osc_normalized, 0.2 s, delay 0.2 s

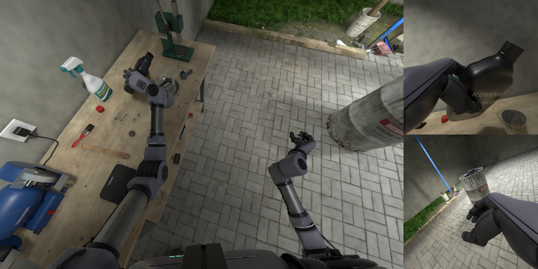R 423 -488 1005, 85 -12 -52, -14 -99 0, 30, tips 15 24 124, 22 69 125, 5 69 125, -13 70 122, -33 71 110. L 760 285 1092, 72 45 -53, -12 -67 -73, 50, tips 15 -13 125, 23 -78 126, 5 -78 125, -14 -78 122, -33 -73 110. Base. Camera 216 -4 1620, 36 -3 -93, -7 -100 0

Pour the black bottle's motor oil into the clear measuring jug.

[0.000, 0.000, 0.000, 0.000, 0.000, 0.000, 0.37, 0.000, 0.000, 0.000, 0.000, 0.000, 0.000, 0.000, 0.000, 0.000, 0.000, 0.000, 0.000, 0.000, 0.000, 0.000, -0.014, 0.029, 0.026, 0.243, 0.068, 0.000, 0.26, 0.000, 0.000, 0.000, 0.000, 0.000, 0.000, 0.000, 0.000, 0.000, 0.000, 0.000, 0.000, 0.000, 0.000, 0.000, 0.000, 0.000, 0.000]
